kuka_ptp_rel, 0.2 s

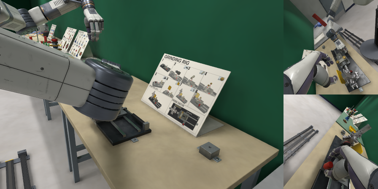R joints 64 -3 -93 75 85 -49 -32, 400 219 84, 0 0 -100, -26 97 0, 35, tips 15 21 125, 24 70 125, 6 72 125, -10 41 58, -22 41 53. L joints 23 76 3 90 112 -102 -64, 425 473 349, 1 -1 -100, -26 97 -1, 40, tips 16 -19 124, 24 -74 126, 7 -74 125, -10 -40 66, -21 -39 60. Torso joints 779. Base. Camera 328 -535 466, 32 87 -38, 94 -33 4

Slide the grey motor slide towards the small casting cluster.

R: PTP_REL {A1 1.77, A2 0.78, A3 1.01, A4 2.66, A5 0.06, A6 -1.44, A7 2.17}
R: GRIP(41.0)
R: SET_thumb({thumb_x 0.0, thumb_y 0.9, thumb_z 0.0})
R: SET_ring({ring_x 0.1, ring_y -0.5, ring_z 3.8})
R: SET_little({little_x 0.4, little_y -0.6, little_z 2.8})
L: PTP_REL {A1 -0.25, A2 0.04, A3 0.20, A4 0.11, A5 0.04, A6 0.06, A7 0.02}
L: GRIP(40.7)
